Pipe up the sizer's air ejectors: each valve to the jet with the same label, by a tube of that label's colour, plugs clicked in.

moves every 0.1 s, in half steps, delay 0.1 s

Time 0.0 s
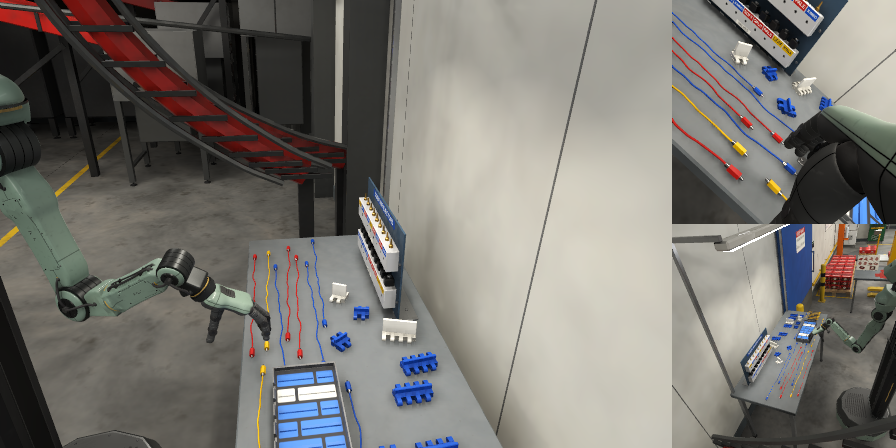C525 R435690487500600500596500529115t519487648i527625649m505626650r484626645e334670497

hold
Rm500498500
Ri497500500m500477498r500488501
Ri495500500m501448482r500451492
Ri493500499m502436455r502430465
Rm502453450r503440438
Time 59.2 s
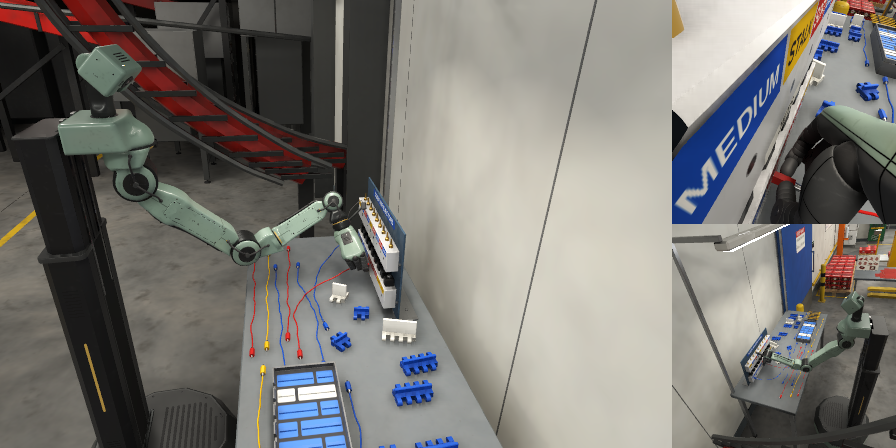C525 R527706599537590523514519403000t520544629i524569632m508554575r486551567e423681586

R486498498
R472492498500498500500t500499500i499501500
R458474497500496502500t500497500i500503500
R450458499500490502500t500493500i499507498m500499503r500499503
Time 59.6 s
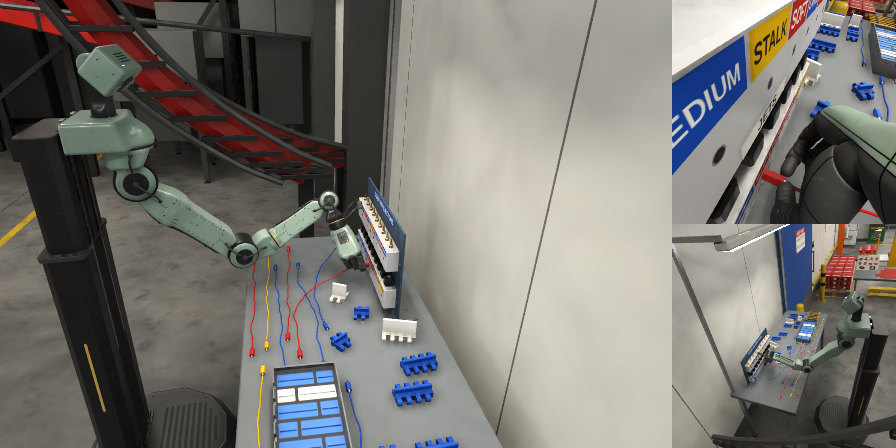C525 R523705598536590523515519403001t520542628i524570633m508554575r486551567e420683585

R442468513500470504500t501492501i499508498m500498508r500498507
R434484529500446508500t502495500i499505499m500499510r501497508
R426496533498432508500m500499508r501498508
R422500531494428504500m500501506r500499505
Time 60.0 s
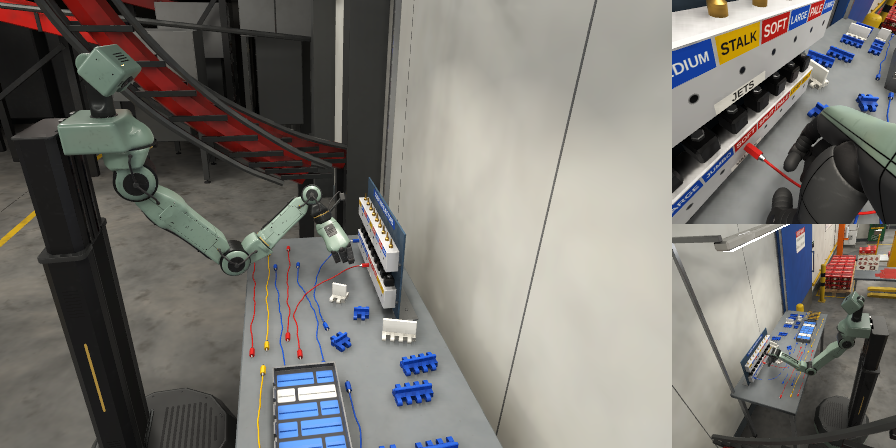C525 R506698604523591533547520414011t521535629i523578631m508552585r487548576e411692582

R416512529492426500500r500500503
R412524525492426498500m500501503r500500502
R408538521490428494500
R406546519490430490500
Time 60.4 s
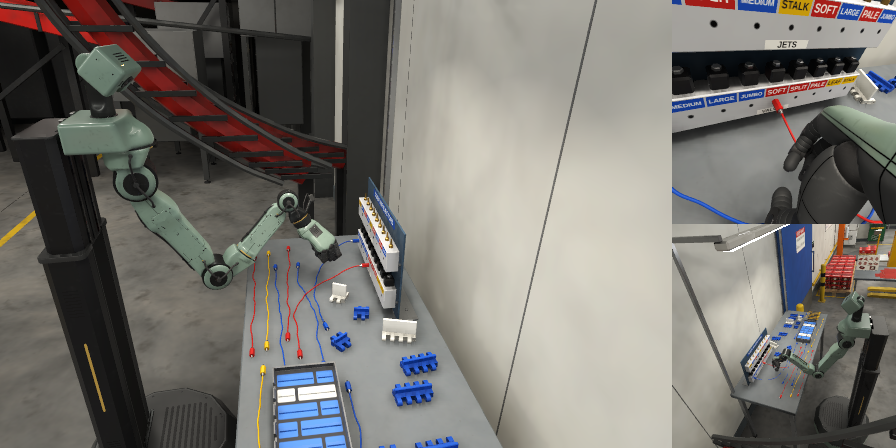C525 R487703609506594534586512450011t522535628i523578631m508553589r487548579e394702576

R404546517492434488500
R410540513494442488500
R430528507494456490500
R452516503496472492500
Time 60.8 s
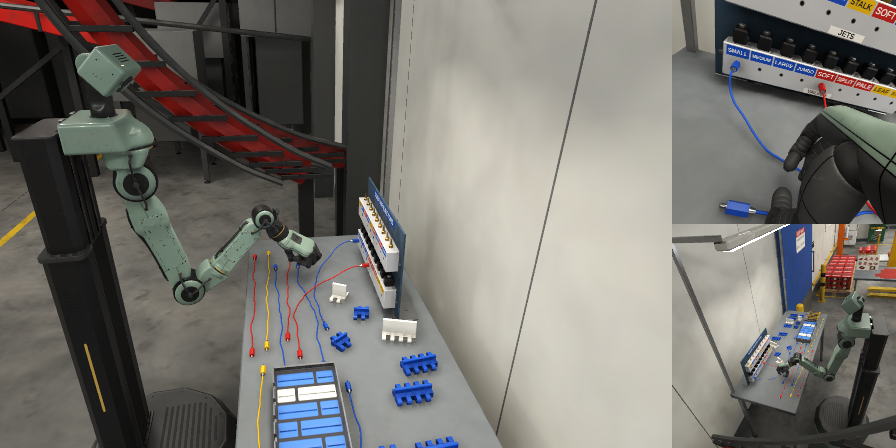C525 R468711612502596529599501490011t522535628i523578631m508553590r487548580e373709567

R476508502500486496500
hold
hold
R502502500500500502500
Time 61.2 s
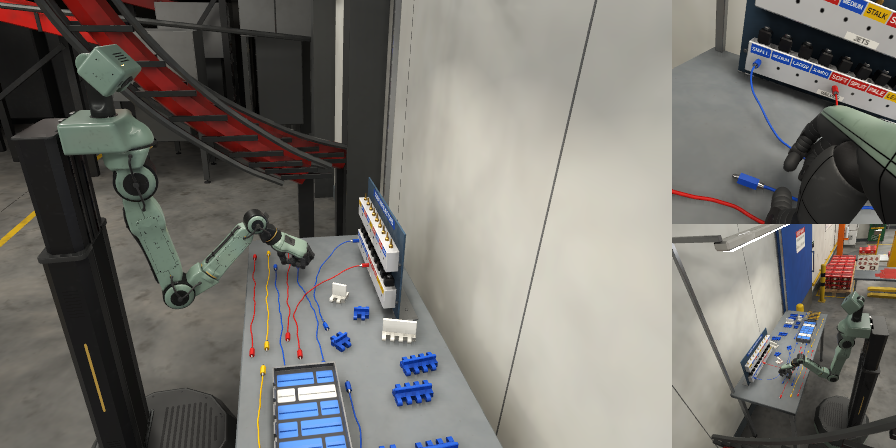C525 R464712612502596529600499496011t522535628i523578631m508553590r487548580e369710565

R500502504
R500512518500494500500
R502522534500488500500
R503530538500488500500
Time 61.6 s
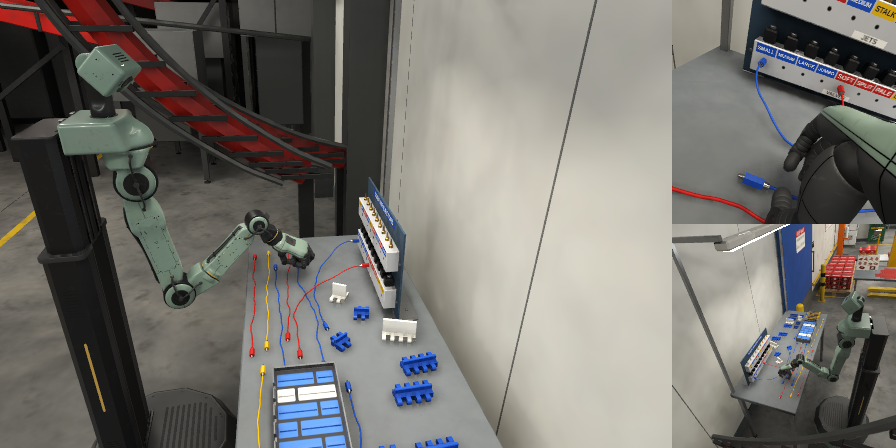C525 R465714615500596529600500499011t522535628i523578631m508553590r487548580e370710566

R502532534500490500500
R500530520
R500522508
R500512502
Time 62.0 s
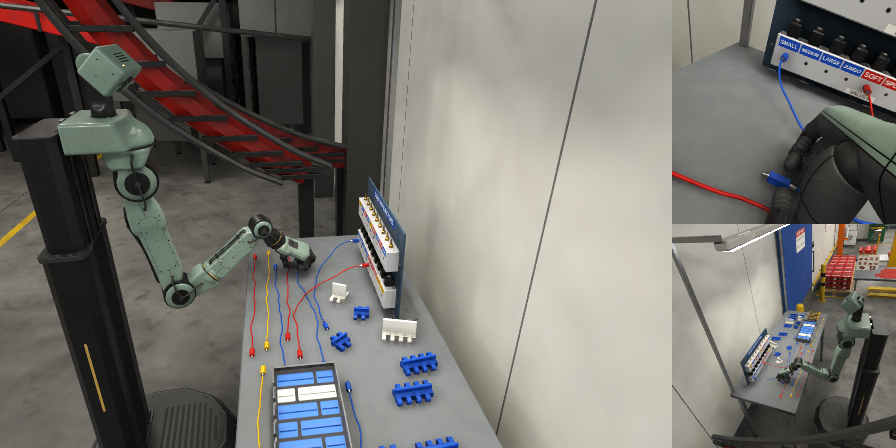C525 R465721621498596529600500505011t522535628i523578631m508553590r487548580e369710566

R500504500
hold
Rt501500501
Rt500501501i500498500
Rt501505500i501495500
Rt500504500i501495500
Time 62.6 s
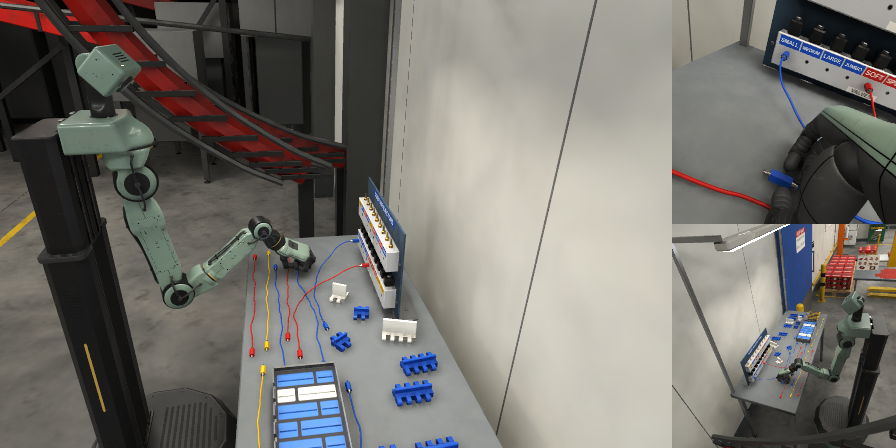C525 R465721621499596529600500505010t522535629i523577631m508553590r487548580e368710566

Ri501495500
Ri500495500
Rt499502500i500495500
Rt500502500i501495500
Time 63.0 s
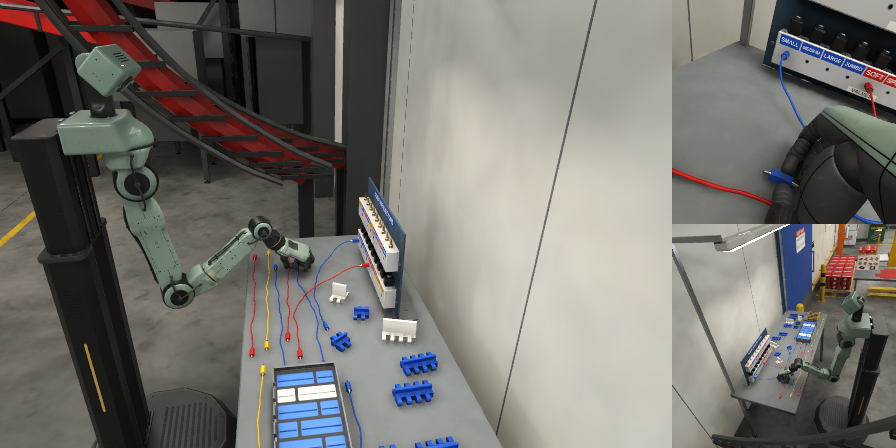C525 R465721621498596529600500505004t523539628i524571631m508553590r487548580e368710566

Rt500499500i500499499
Rt500503499i501496498m500500498r500500499
Ri500495498m500500497r500501497
R500498500t500504499m500500496r500500497
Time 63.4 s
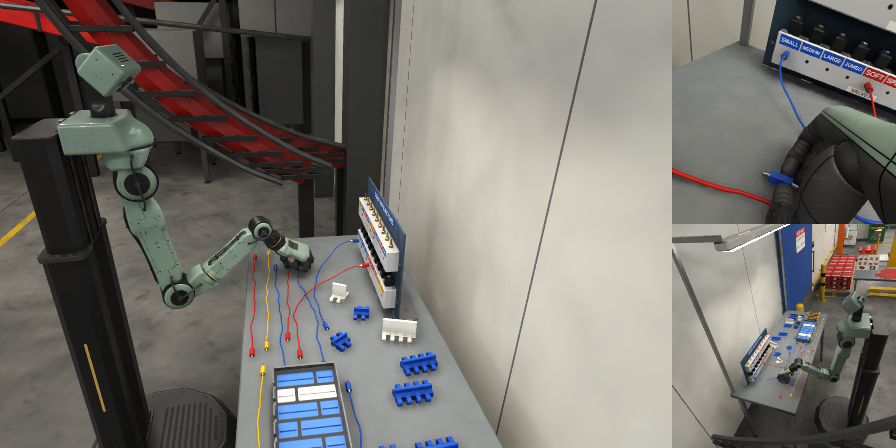C525 R465721621498596529600500505002t522539628i525568630m508553589r487548579e368710566

R500482500m500500497r500500497
R496462506i501496498r500500498
R476452530500504504500t501504499m500500498
R453452555498508508500
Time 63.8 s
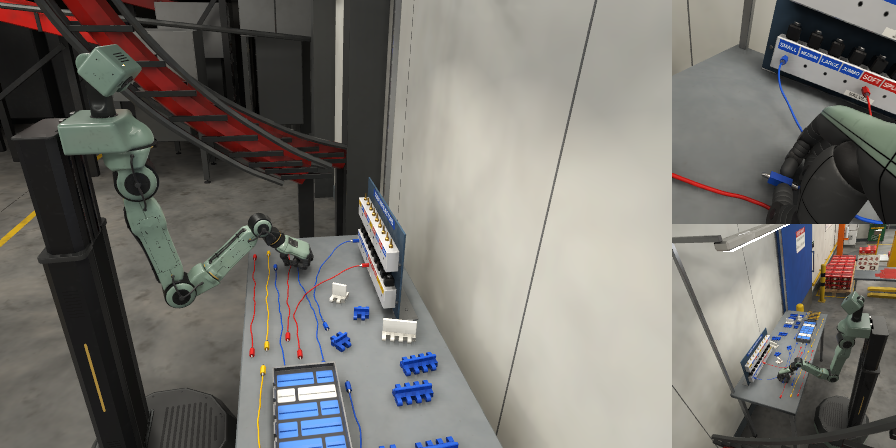C525 R465717622499596529600500505002t522539628i524568631m508553585r487549576e370710567

R433462569496514508500
R419470575498518508500
R413472573500520508500
R413470569502524506500
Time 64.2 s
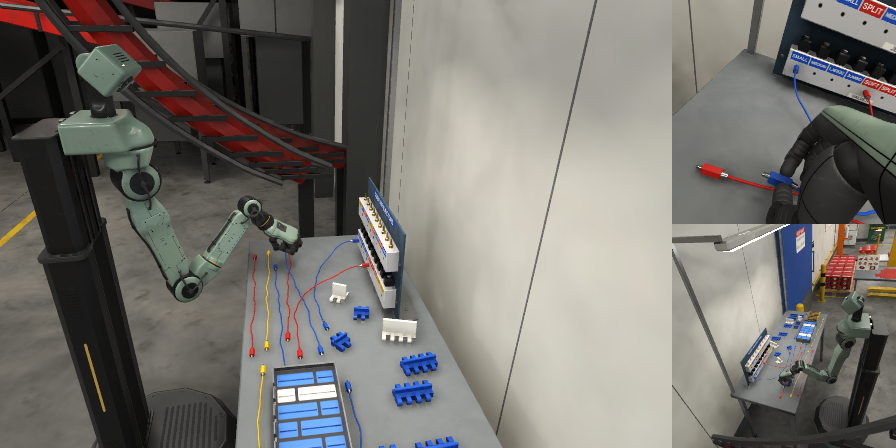C525 R449708637496596528600506493002t522539629i525567631m508553584r487549575e372709576

R445476561504532508500
R497488550506544510500
R554498535508552510500
R592506517506552508500
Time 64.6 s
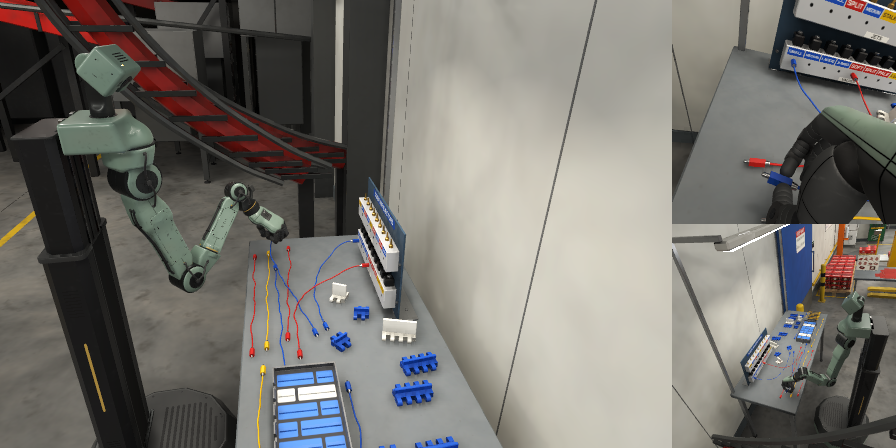C525 R442704650500595532593512465002t522539629i525567631m508553584r487549575e376705588

R610506502504552506500
R612504492504552504500
R612500484504550502500
R610498476504550500500
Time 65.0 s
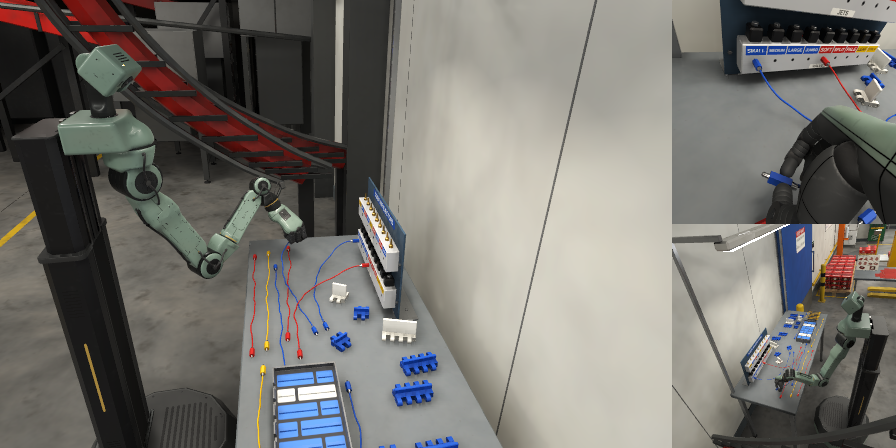C525 R463705650507594534575517436002t522539629i525567631m508553584r487549575e387699596

R608496468504550498500
R605492461502550498500
R601488453502550498500
R595488449502548496500
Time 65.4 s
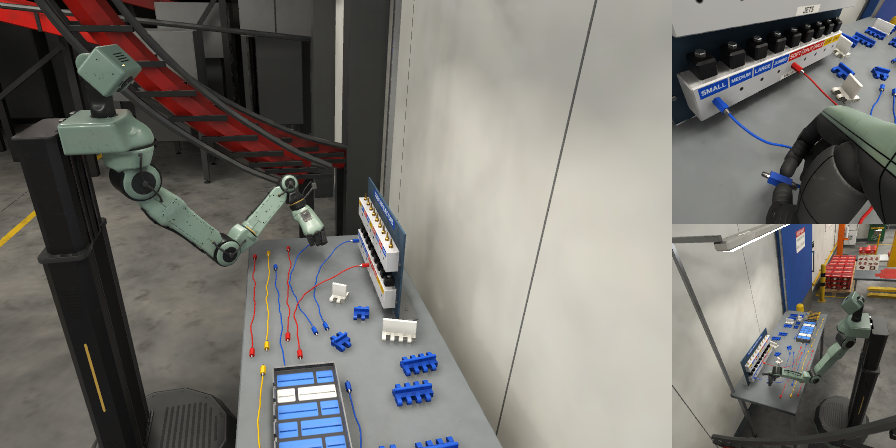C525 R487705643519593531545520413002t522539629i525567631m508553584r487549575e402689601

R587494455500538496500
R576502467498528498500
R560512483498516498500
R546518497500506498500
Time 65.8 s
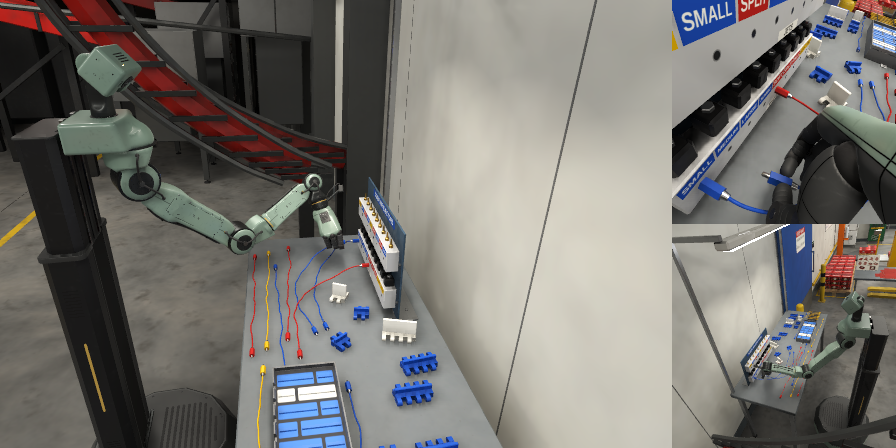C525 R507704633528593524518519403002t522539629i525567631m508553584r487549575e416678603

R528516502
hold
hold
hold
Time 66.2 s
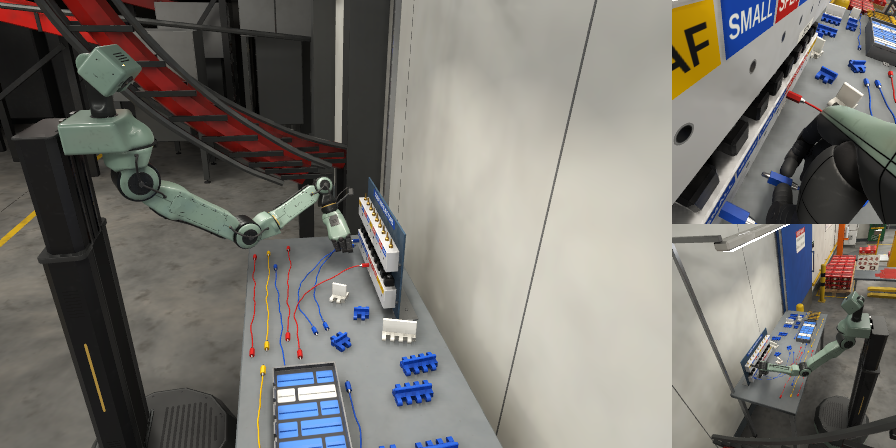C525 R514706633530593523515519403002t522539629i525567631m508553584r487549575e420674603

R500500500
Rt500504498
Rm500500501
hold
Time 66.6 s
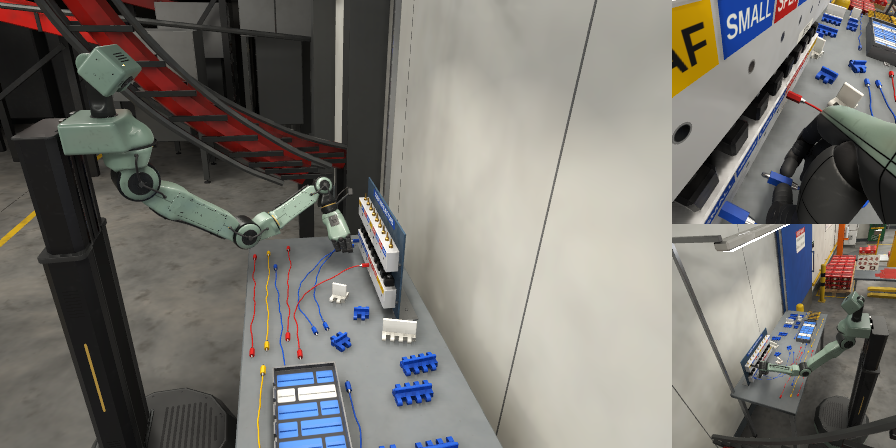C525 R514706633530593523515519403002t522539629i525567631m508553584r487549575e420675603

Rr500500501
Rm500500501
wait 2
R510502502502510498500
R520504504502518496500
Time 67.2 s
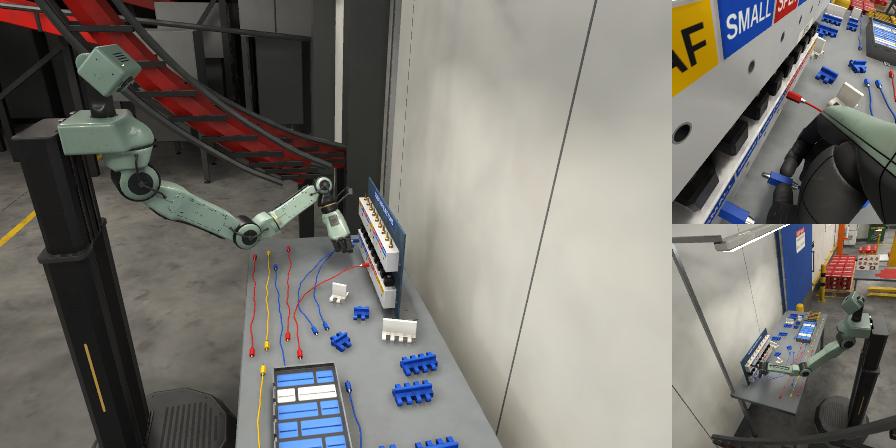C525 R514706633530593523515519403001t522540628i525568631m508553585r487549576e420675603

R522504502502514496500
R518502502500508498500
R514498502500504498500r500500499
R512496502m500500499
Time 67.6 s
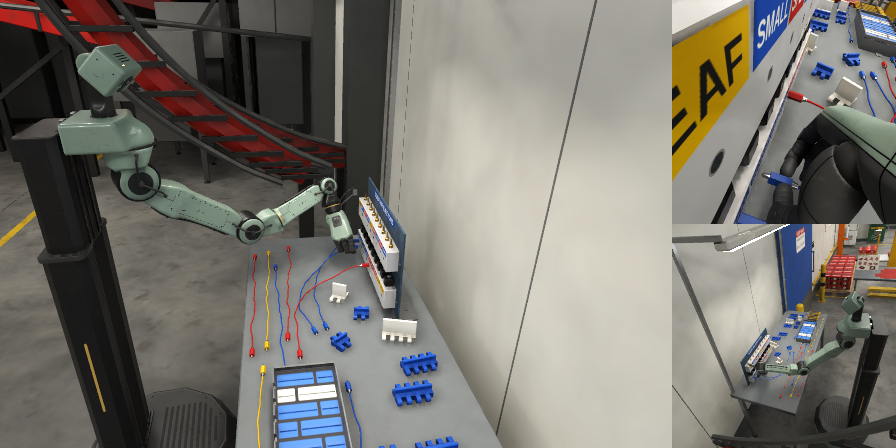C525 R518707634534592521505520402001t522540628i525568631m508553585r487549576e423669606

hold
R504500500t501504499i501496498
Rt501505499i501495498m500500498r500501498
Rm500500496r500500497
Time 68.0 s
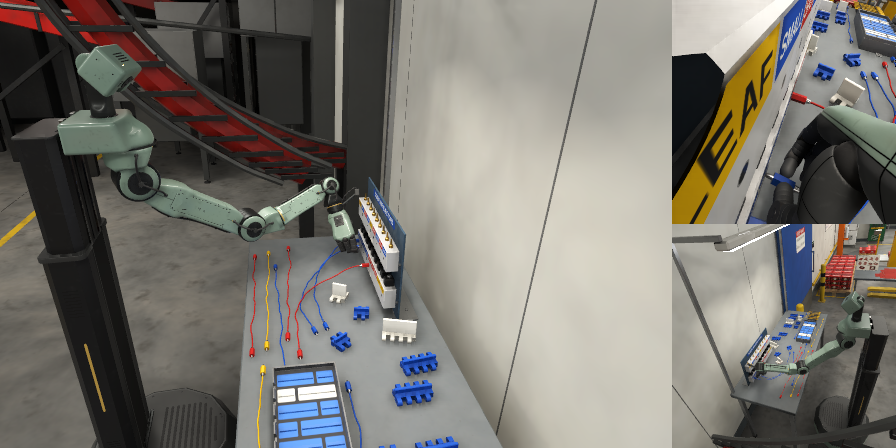C525 R520707634535591521505520402000t522540628i525567631m508553584r487549575e424668606

R498498500500498500500t501506498r500500497
R486496504498490502500m500500496r500501497
R472496512494480502500m500500496r500501497
R458500521490468502500
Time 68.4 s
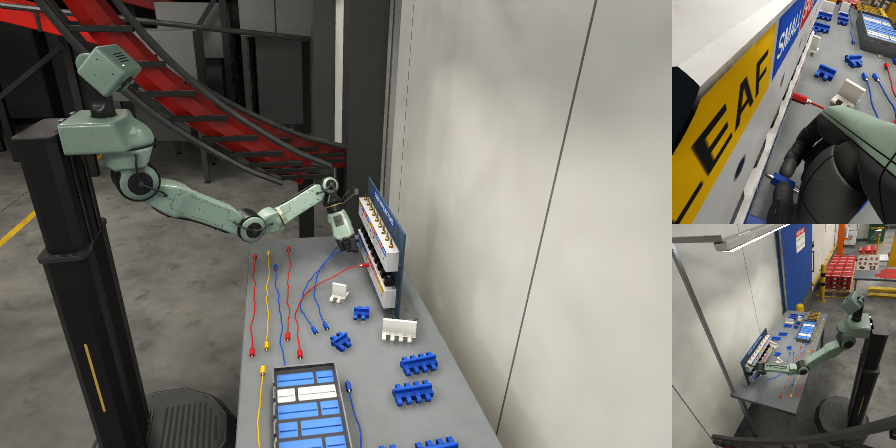C525 R518707634534592521509520402000t522541629i525567631m508553580r487549572e423669605

R448506529490456504500i501494497m500501497r500501497
R445516537492448504500t501506497i501493496
R447522541494444500500t501508496i501492495
R447522541494442498500t501510496i501490495r499501499
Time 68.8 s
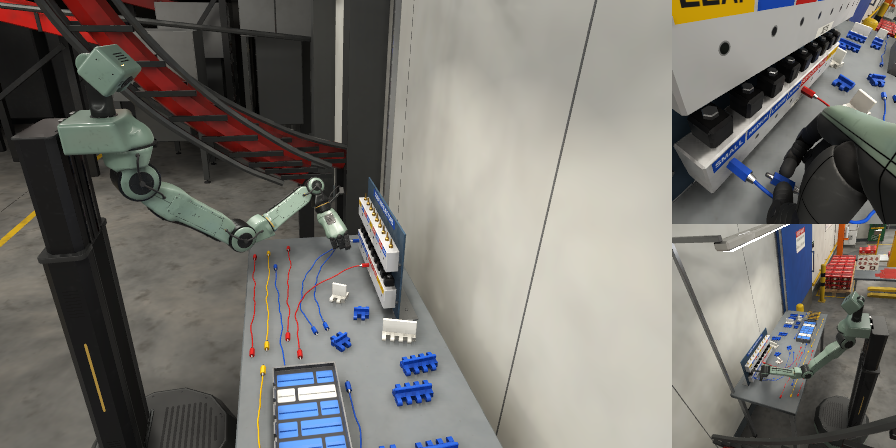C525 R508708641524594524538514409000t522541629i525567631m508554576r487551568e413680604

R443520539494442498500t500508496i501491495
R441516537492442496500t500507497i501492496
R440514531492444492500t500506498i501493497
R444514525492452492500
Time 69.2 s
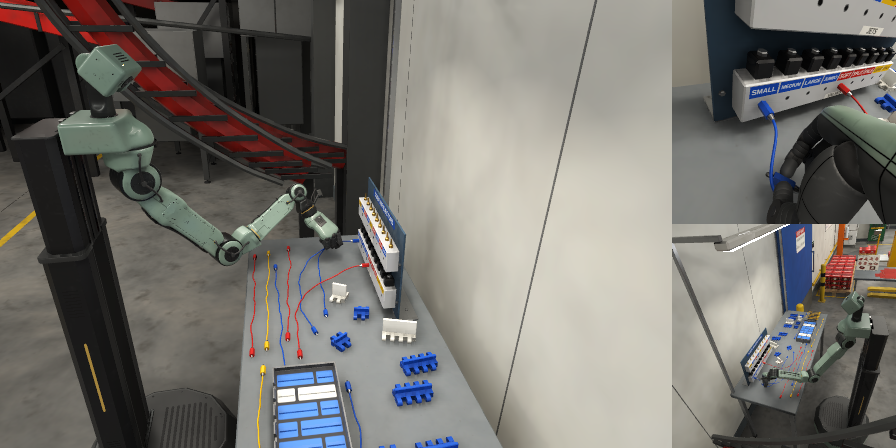C525 R495712649515595527574508433000t522541628i524567631m508554576r486552567e401691599

R454516517494462492500t501507497i502492495
R470520512496476496500t501509496i502490494
R484524506498488498500t501508496i502491495
R494526504t500506497i501493496
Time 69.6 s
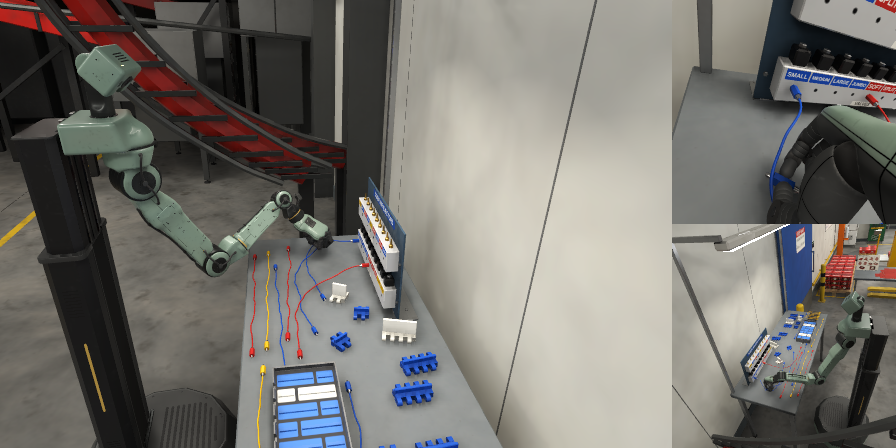C525 R485716654512596526591500458000t522541629i525567632m508554576r486552567e392698594

R496522502
R496514500
hold
Rt501507497
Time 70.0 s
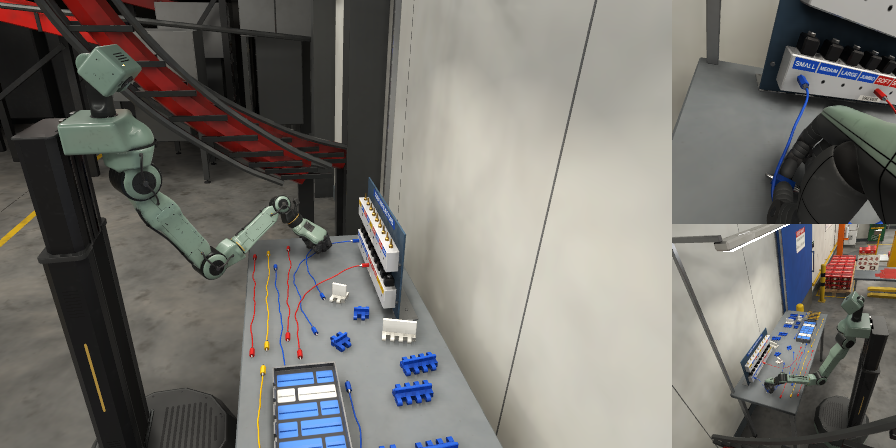C525 R484720654512596526591500459000t522541629i524567632m508554576r486552567e390699593

Rt501508497i502491496
Ri502491495
Rt501505498i501496497m500499503r501499503
Rt500499499i499504498m500499507r501497508
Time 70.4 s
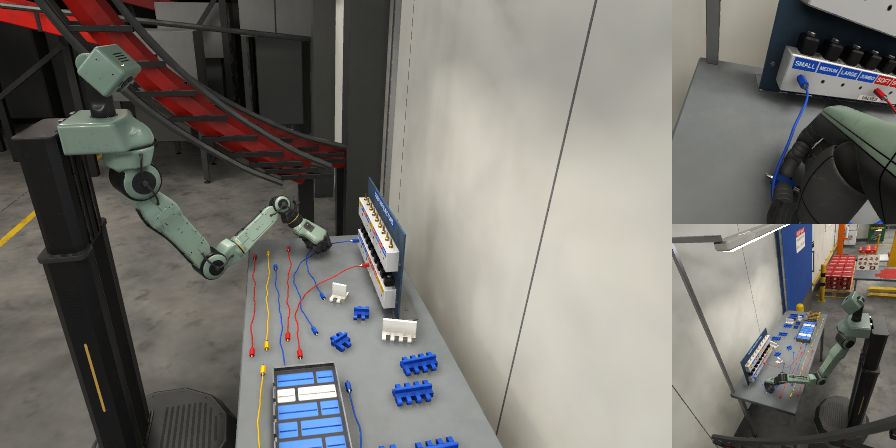C525 R484720654512596526591500459000t522541629i525567632m508554576r486552567e390699593

Rt500494500i499510499m500497510r500498507
Rt500493500i499511499m500498509r500497508
Rt500493501i499508500m500498505r500499506
Rt499494501i499503500m499502504
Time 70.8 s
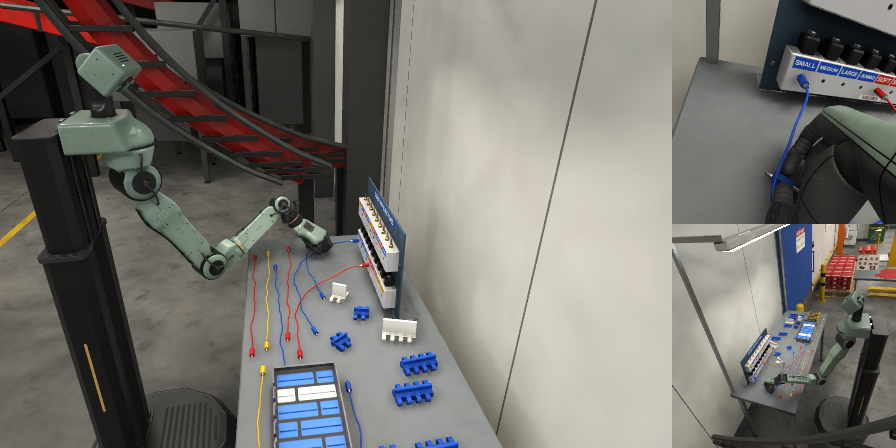C525 R484721654512596526591500459006t523538628i524575630m508551586r486549575e390699593

hold
Ri500499500
hold
Rt500498501
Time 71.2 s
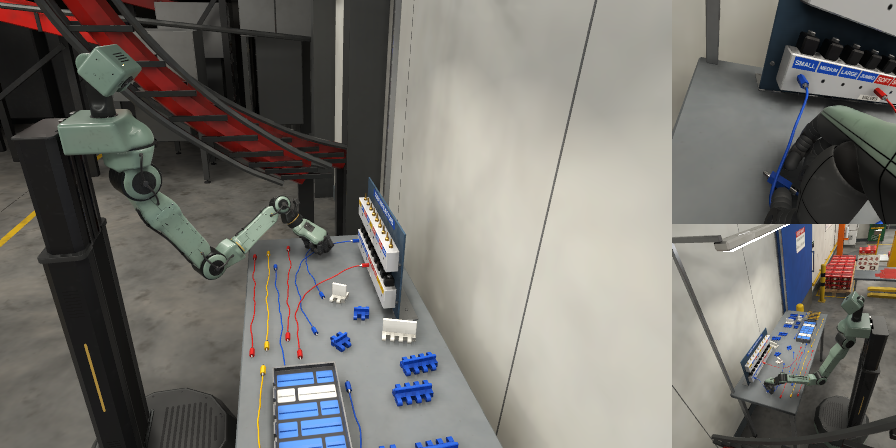C525 R484721654512596527591500459012t522534628i523578630m507553590r487548580e390699593

R496500496500502500500
R492500492500504500500
R492500494
Rt500499501
hold
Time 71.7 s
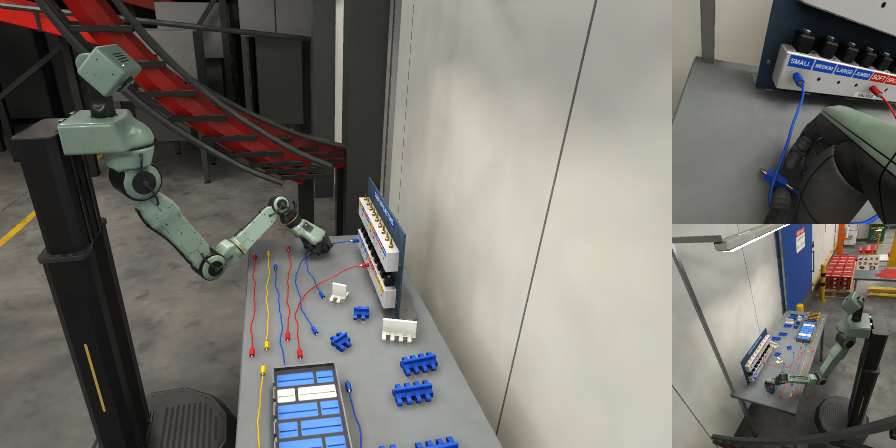C525 R483720653512596526591500458013t522534629i523578630m507553590r487548580e389700592

Rt500500501
Ri500499500
R502500504t500504499i501495500
R502500508t500505499
R502500506i501495500
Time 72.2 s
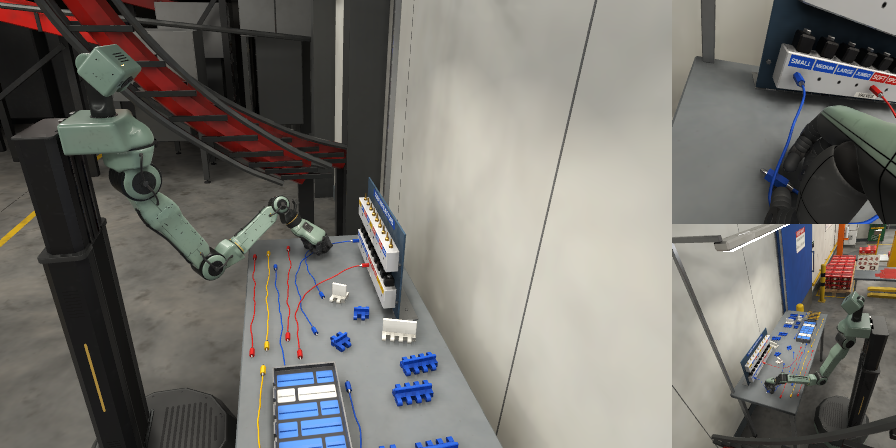C525 R483721654512596526591500458009t522536629i524575630m507553590r487548580e389700592

Ri500495500
Rt500501500i500495500
Rt500501500i500495500
Rt500503500i501495500
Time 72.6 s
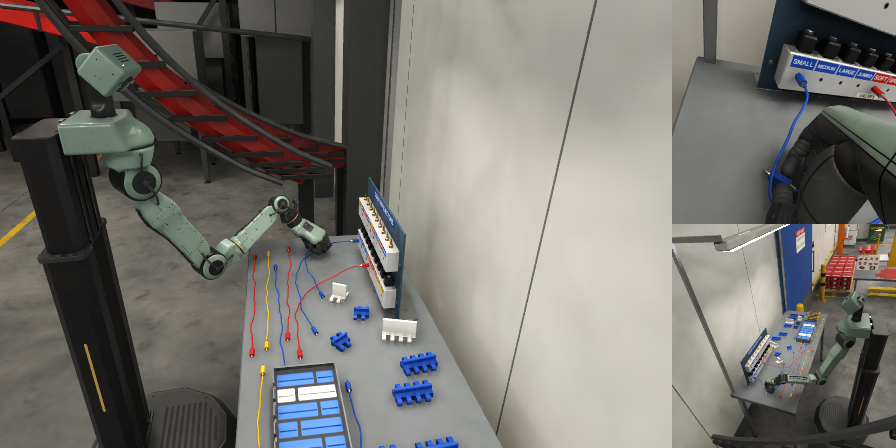C525 R483721654512596526591500458003t522539628i524569631m507553590r487548580e389699593

R500500498t500504500i501495500
R502498488t500501500i500499500
R502496478500502500500t500504498i500495497m500500498r500500499
R502496468500504500500t501505498i501495497m501500496r500500497
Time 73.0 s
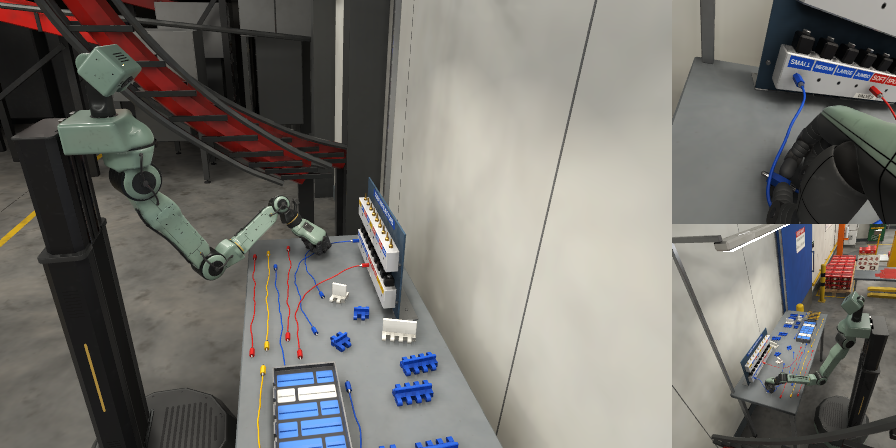C525 R483720652512596526591500457000t522540629i525567632m507553590r487548580e389700592

R505496462500504500500t501506498i501494497r500500496
R505498460500506500500i501494497m500500496
R505498460500506500500t501507497i501493496m500500496r500500496
R505498462500506500500t500506497i501494497m500500496
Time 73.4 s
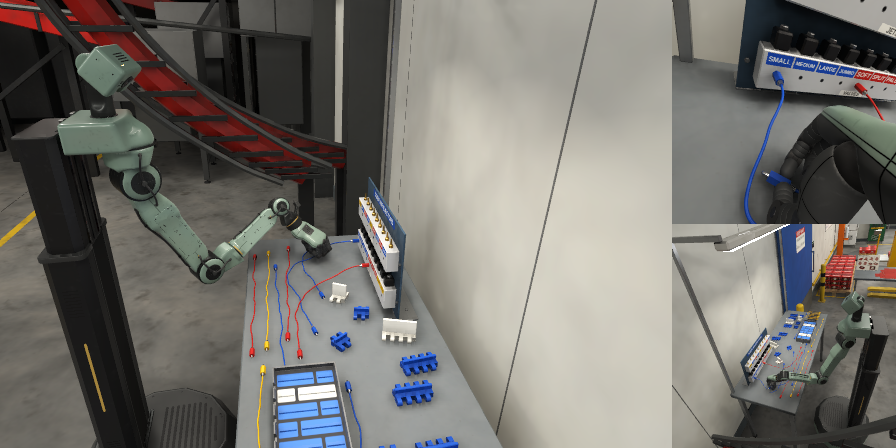C525 R484720644513596526589500454000t522541629i525567631m508553585r487548576e388701589

R502498466500506500500m500500496r500500497
R502500480m500500496r500501497
Rm500500496r500501497
hold
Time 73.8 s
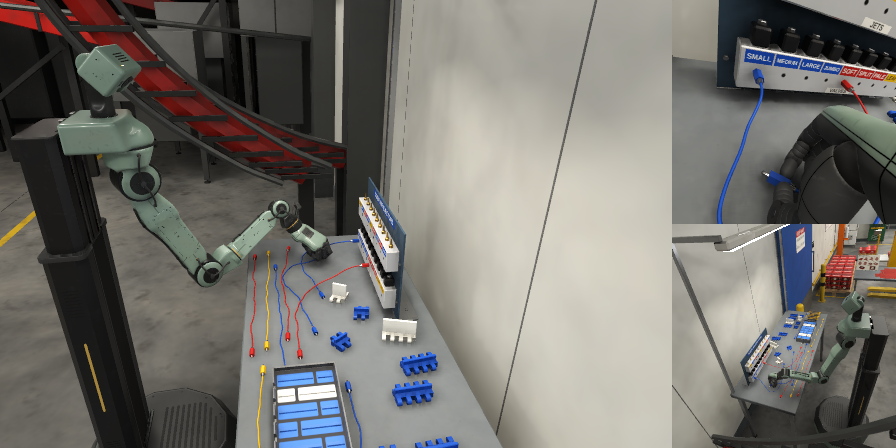C525 R485719638514596526587500451000t522541629i524567631m508553579r487549571e387702586

Rm500501497r500501497
R500496500500502500500
R510486500502510502500
R524472498506520504500t501505498r500502499
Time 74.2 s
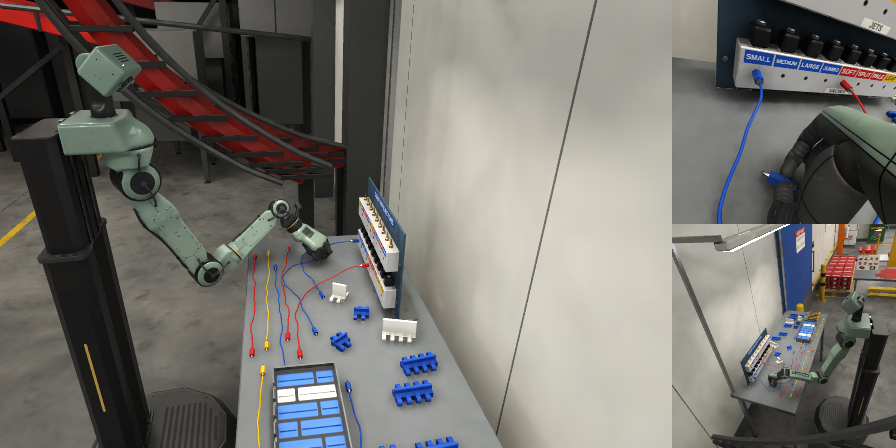C525 R485719638514596526587500450000t522541629i524567631m508554576r487550568e388702586

R536452496510536508500
R546438495512548508500
R548438491512554508500t501506497
R544450489512558508500t501507497i502492496
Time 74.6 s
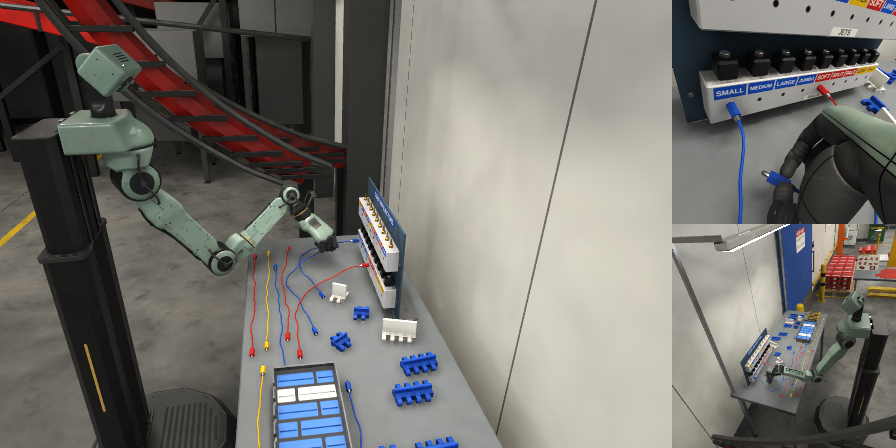C525 R495706637518594529564511424000t522541629i525567631m508554576r487552567e402692596

R542470485510560506500t501508496i502491495
R542488483508558504500t501509495i502490494
R546502485506550502500t501511495
R552512489504540500500t501512495i502488493
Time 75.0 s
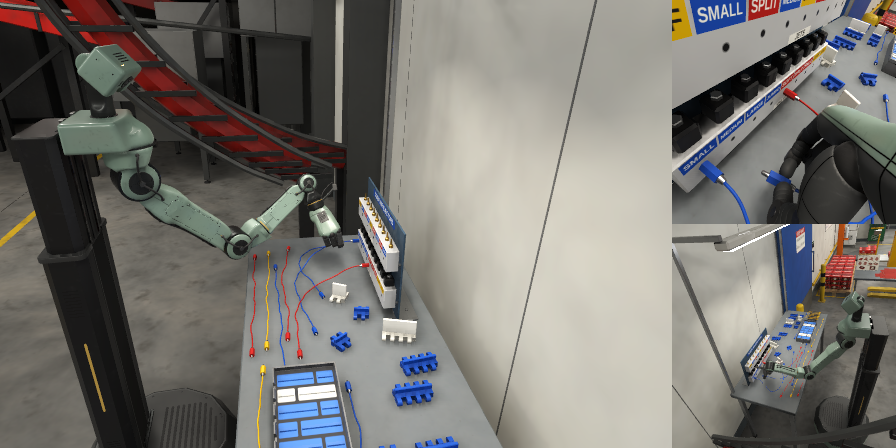C525 R504702634526593526530518406000t522541629i525567631m508554576r487552567e411683601

R548518493502524500500
R538520499
R522512502
hold
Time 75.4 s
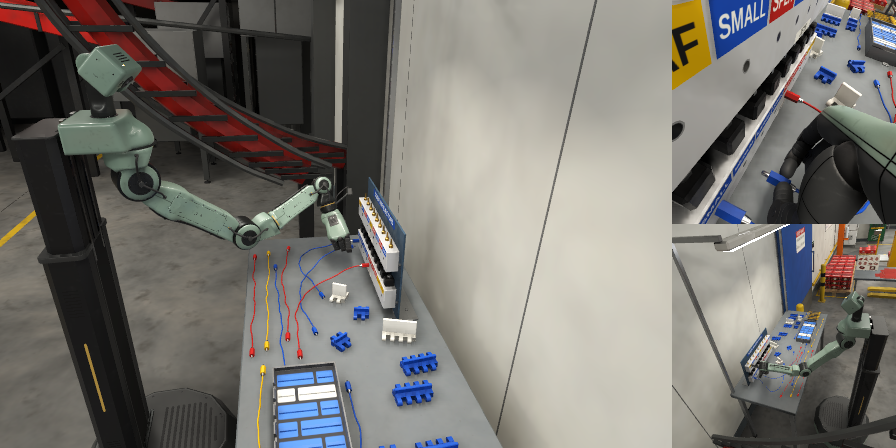C525 R513707633529593523515519403000t522541629i525567632m508554576r487552567e419675603

Rt501510495i502490494
R498500500500500500500t501506497i501493496
Rt501505497i501494496
R502500500
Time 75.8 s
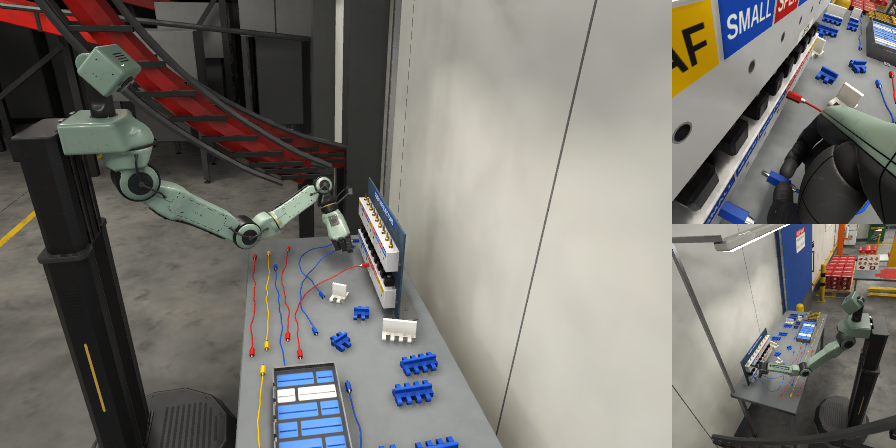C525 R513706633529593523515519403000t522541629i524567632m508554576r487552567e420674603

R512500500498498502500
R520498500498496504500
R522498500
R518498502
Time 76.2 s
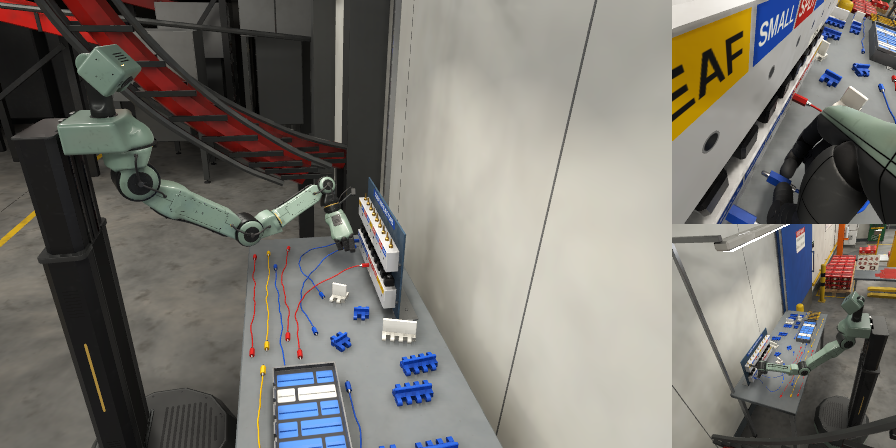C525 R517706633527594523517519403000t522541629i525566631m508554576r487552567e423671604

R512500502
R510498502
hold
Rt501507497i501493496
